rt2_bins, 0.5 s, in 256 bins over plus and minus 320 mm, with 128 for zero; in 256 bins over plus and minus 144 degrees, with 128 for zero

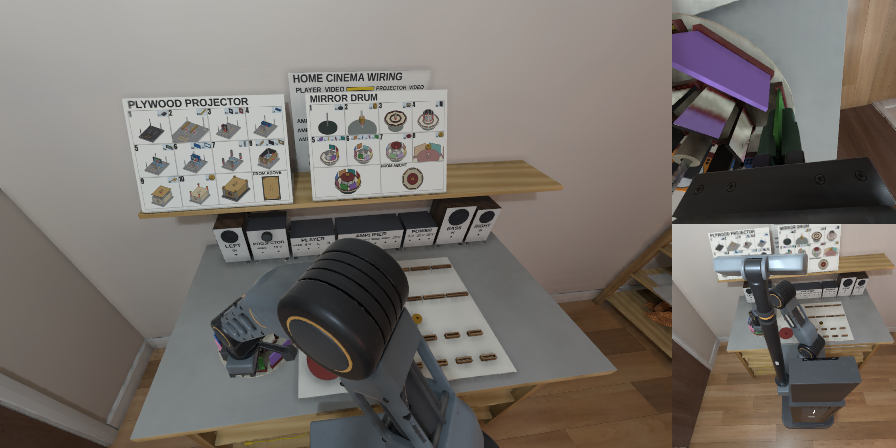R 305 335 97, 1 7 -100, -100 4 -1, 2. Base. Head -6 39. Camera 25 158 740, 77 -8 -63, -10 -100 0

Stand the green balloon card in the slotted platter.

0 128 129 125 125 128 128 254 128 128 128 128 128
